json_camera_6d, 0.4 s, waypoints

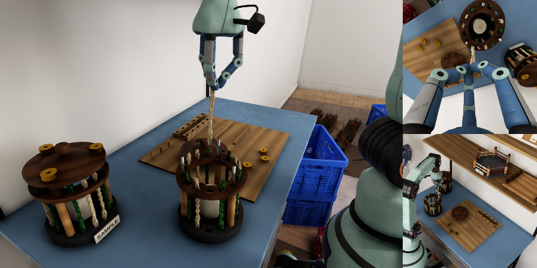R 30 -107 491, -1 87 49, -99 4 -10, 2, tips 0 -7 146, 10 3 147, -10 3 146. Base. Camera 1258, 0 -88 -47
{"arm": {"position": [0.030, -0.107, 0.491], "rotation": [0.112, 0.491, -0.864, -0.994, 0.043, -0.105], "gripper": 0.002, "thumb": [0.000, -0.007, 0.146], "index": [0.010, 0.003, 0.147], "middle": [-0.010, 0.003, 0.146]}, "base": [0.000, 0.000, 0.000]}

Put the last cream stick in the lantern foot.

{"arm": {"position": [0.022, -0.040, 0.410], "rotation": [-0.077, 0.466, -0.881, -0.997, -0.032, 0.070], "gripper": 0.000, "thumb": [0.000, -0.004, 0.145], "index": [0.002, 0.000, 0.143], "middle": [-0.003, 0.001, 0.143]}, "base": [0.000, 0.000, 0.000]}
